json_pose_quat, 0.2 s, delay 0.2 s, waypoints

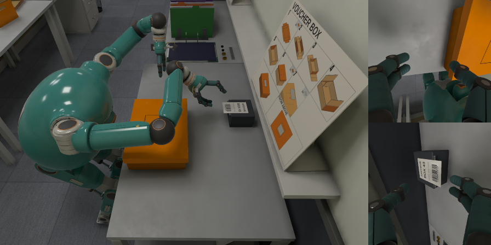R 642 58 147, 77 1 -64, -64 0 -77, 72, tips 0 -45 146, 12 44 147, -12 44 147. L 382 234 167, 0 -28 -96, 2 -96 28, 72, tips 0 45 145, 12 -44 147, -12 -44 147. Base. Camera 516 -806 871, -2 70 -72, 100 1 -1
{"right": {"position": [0.642, 0.058, 0.147], "rotation": [0.306, -0.642, 0.638, -0.297], "gripper": 0.072, "thumb": [0.000, -0.045, 0.146], "index": [0.012, 0.044, 0.147], "middle": [-0.012, 0.044, 0.147]}, "left": {"position": [0.382, 0.234, 0.167], "rotation": [0.142, 0.990, 0.009, -0.001], "gripper": 0.072, "thumb": [0.000, 0.045, 0.145], "index": [0.012, -0.044, 0.147], "middle": [-0.012, -0.044, 0.147]}, "base": [0.000, 0.000, 0.000]}

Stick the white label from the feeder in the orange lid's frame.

{"right": {"position": [0.644, 0.058, 0.130], "rotation": [0.306, -0.642, 0.637, -0.297], "gripper": 0.050, "thumb": [0.000, -0.033, 0.146], "index": [0.012, 0.032, 0.147], "middle": [-0.012, 0.032, 0.147]}, "left": {"position": [0.381, 0.233, 0.167], "gripper": 0.050, "thumb": [0.000, 0.033, 0.146], "index": [0.012, -0.032, 0.147], "middle": [-0.012, -0.032, 0.147]}}
